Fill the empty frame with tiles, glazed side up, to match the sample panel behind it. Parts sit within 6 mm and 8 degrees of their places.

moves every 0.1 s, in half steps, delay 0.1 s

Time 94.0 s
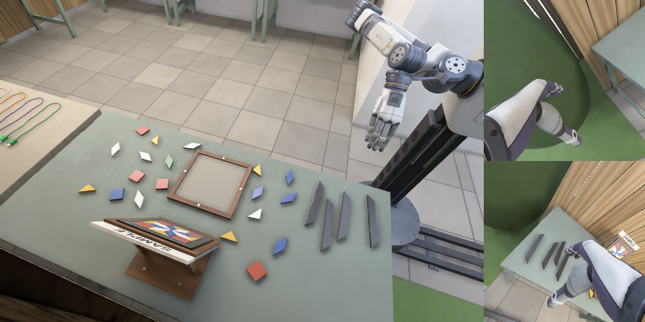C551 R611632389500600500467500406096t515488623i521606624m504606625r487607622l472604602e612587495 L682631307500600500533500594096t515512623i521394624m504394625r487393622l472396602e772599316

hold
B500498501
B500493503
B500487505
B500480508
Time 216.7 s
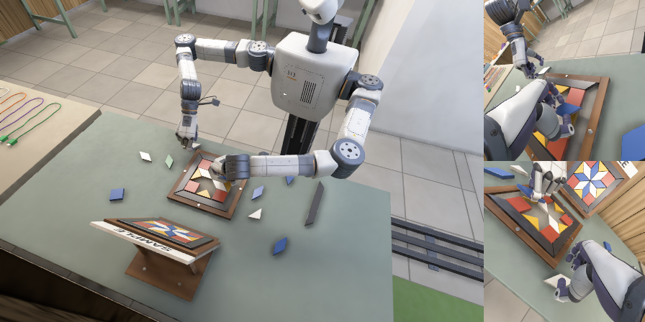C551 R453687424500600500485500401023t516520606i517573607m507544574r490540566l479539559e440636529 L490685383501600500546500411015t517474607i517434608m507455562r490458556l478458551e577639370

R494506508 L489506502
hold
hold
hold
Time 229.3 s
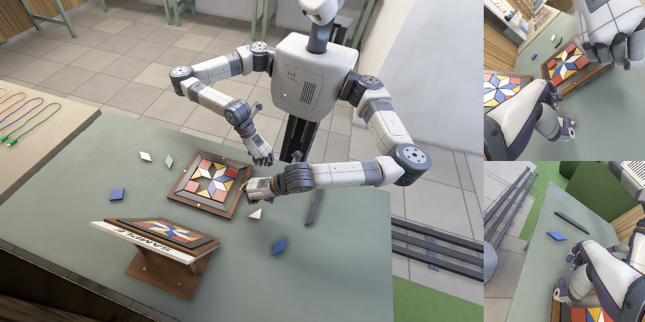C551 R525682398500600500578501437023t516520606i516573607m506543574r490540566l479540559e445642467 L521680357501600500595499468023t516480607i516427608m507457574r490460566l479461559e623634360

R602528465 L602492465500500500500e586500519
R586534472 L585494470e569502518
R557532479 L557496479e546502514
R534524487 L536496486e527496508
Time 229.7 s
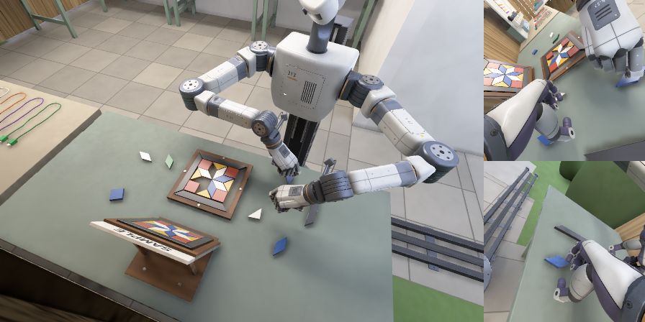C551 R546687391499600500578501437023t516520606i516573607m506543574r490540566l479540559e457644449 L542679350500600500595500468023t516480607i516427608m507457574r490460566l479461559e641633364

R516512493 L514498495500500500500e513498505
L504498499
R500502500
hold
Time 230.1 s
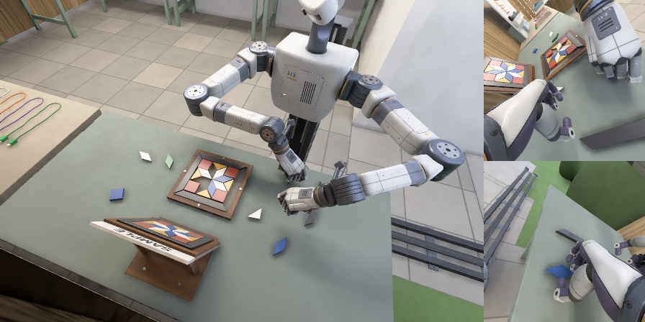C551 R551690389500600500578500437023t516520606i516573607m506543574r490540566l479540559e461646446 L547678348500600500595500468023t516480607i516427608m507457574r490460566l479461559e645633365

hold
hold
R500504500
R499506501
R499510501
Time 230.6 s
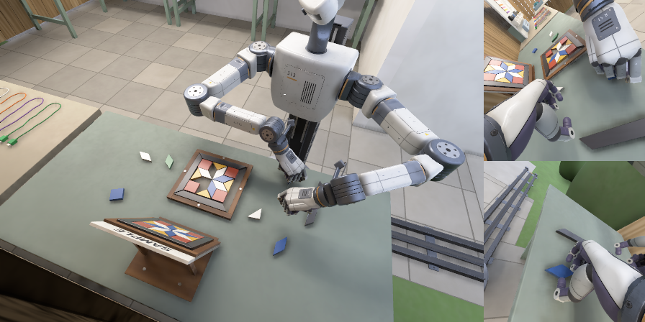C551 R551691389500600500578500437023t516520606i516573607m506543574r490540566l479540559e461647446 L547678348500600500595500468023t516480607i516427608m507457574r490460566l479461559e645633365

R500510500
R500508500
R500506500
hold
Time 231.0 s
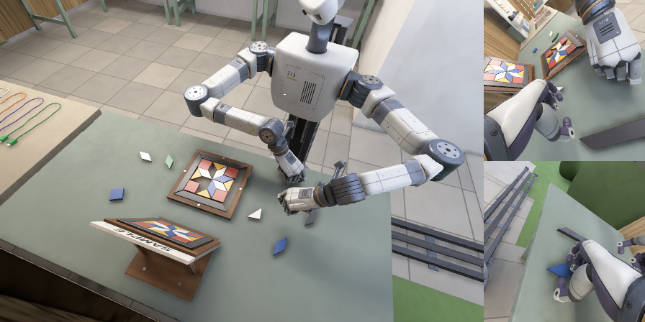C551 R551693389500600500578500437023t516520606i516573607m506543574r490540566l479540559e461648446 L547678348500600500595500468023t516480607i516427608m507457574r490460566l479461559e645633365

hold
hold
Rt501505500i501495500 L504502502t500498499i500502499
L510504505500502500500t501496499i501504498m500500499r500500499l500500499
Ri501495500 L518504511t500499500i500501500m500500501r499500500l500500501
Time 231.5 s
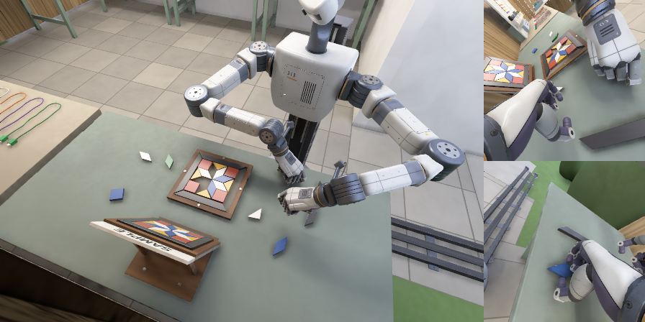C551 R551693389500600500578500437022t517521606i517572607m506543574r490540566l479540559e461648446 L547678348500600500595500468023t516480606i516427608m507457574r490460566l479461559e645633365

Rt500502500i500495500 L525504515500504500500t500497500i500503500m500500499r500500499l500500499
Ri500495500 L533506518500504500500t500501500i500500501m500500501r500500501l500500501
Ri499500500 L539510521500504500500t501498499i501503499m500500499r500500499l500500499
Rt500500499i500499499 L540510523500506500500t501500500i500501500m500500501r500500501l500500501
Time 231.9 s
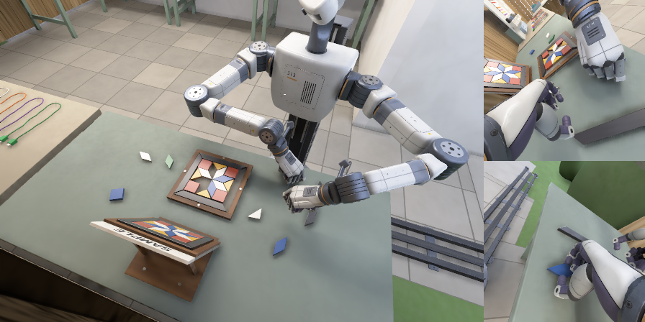C551 R551693389500600500578500437015t517525606i517567608m506543574r490540566l479540559e461648446 L552679351500600500594500466018t516477606i517430607m507457573r490460565l479461559e650634367

Rt500503499i501497498m500500497r500500498l500500498 L540510523500506500500t500497500i500503499m500500499r500500499l500500499
Rt500504499i501494498r500500497 L540510523501506499500t500500501i500499501m500500501r500500501l500500501
R500496500m500500497l500500497 L540510523501506499500i500498501
R500480500t500506498i501493498m500500497r500500497 L539514524
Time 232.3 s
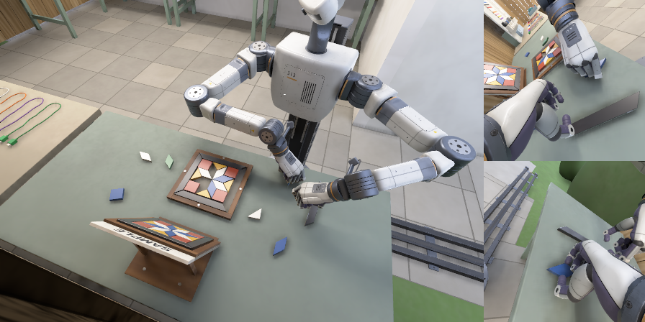C551 R551693389500600500578500437015t517525606i518567607m507544572r490540564l479540558e461648446 L560681355500600499593500462016t517475606i517432607m507457573r490460565l478461559e658635371

R499464499i501492498m500500497r500500497l501501498 L539520524500504500500
R489454500m500500497r500500497l501501498 L536530521500506500500
R473456500500496500500i501492497m500500497r500500497l500501498 L531534515
R446466504500492500500 L521532511
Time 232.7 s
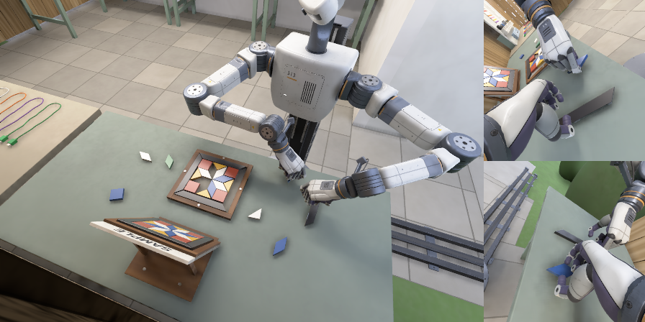C551 R550687389500600500578500437014t517525607i517566609m507544568r490540561l479540555e460645446 L568685360500600499591500459018t517476606i517430608m507457574r490460566l478461560e665636375

R422478504501490499500m500500497r500501497l500500498 L511524506500502500500
R398488505501488499500 L504514504
R382496506500486500500m500500497l500501498
R375500507500484500500e455502572
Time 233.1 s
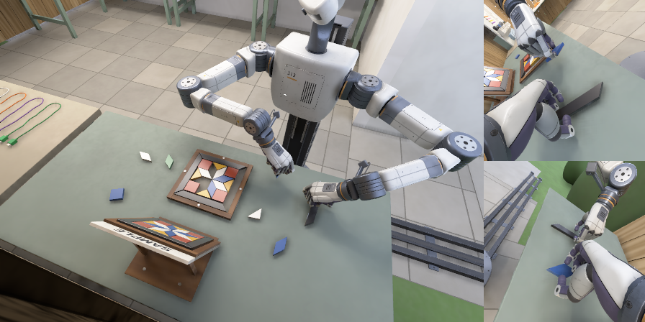C551 R535682390500600500582500443014t517526607i517566609m507544565r490541558l479541553e452643455 L571691362500600500591500458018t517476606i517430608m507457574r490460566l478461560e668637377

R375502507500484500500m500501499r499501499e462502568
R374500506501482501500e471502557
R375502507501482501500e479504547
R377504506500484500500m500501499r500502499l500500499e481504545
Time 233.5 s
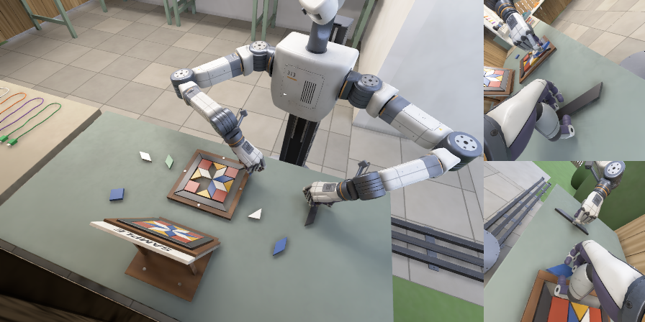C551 R510682392500600500588500452015t517526607i517566609m507544563r490541557l478542551e444644469 L571691362500600499591500458018t517476606i517430608m507457574r490460566l478461560e668637377

R380508506500484500500e486504538
R391514506501486501500
R409518505501488501500
R438518504501492501500
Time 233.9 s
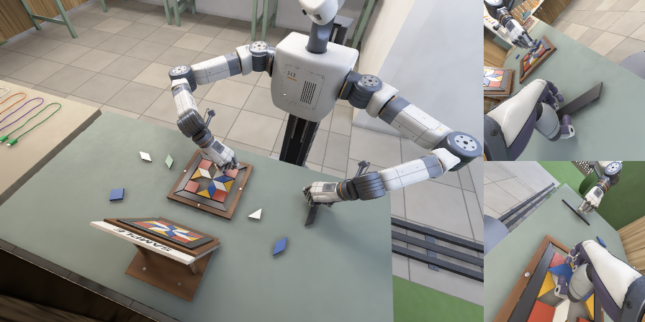C551 R485683393501600500593499462015t517526607i517566609m507545562r490543556l478542551e441645477 L571691362500600499591500458018t517476606i517430608m507457574r490460566l478461560e668637377

R463514502500494500500
R482508501
hold
R499500499
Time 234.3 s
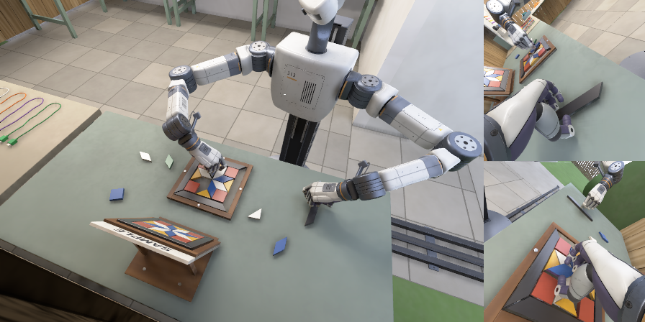C551 R476686394501600500594499467015t517526607i517566609m507545562r490543556l478542551e441646478 L571691362500600500591500458018t517476606i517430608m507457574r490460566l478461560e668637377

hold
hold
hold
R500500500506500500500 L500504500503500500500
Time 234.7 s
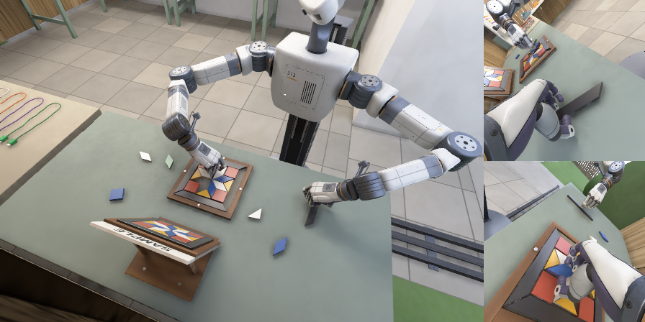C551 R476686393501600500594499467015t517526607i517566609m507545562r490543556l478542551e441646478 L571691362500600500591500458018t517476606i517430608m507457574r490460566l478461560e668637377

R501500499510500499500 L500508500
R503500497510500499500 L500510497
R501502499 L500510497
R500510500503500500500 L500508500
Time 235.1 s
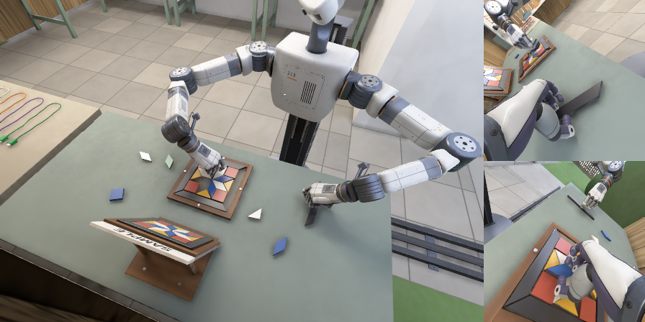C551 R476686393501600505594501467015t517526607i517566609m507545562r490543556l478542551e442646476 L571692362500600501591500458018t517476606i517430608m507457574r490460566l478461560e667637377

R499520501 L500506503
R500520500
R500512500
hold
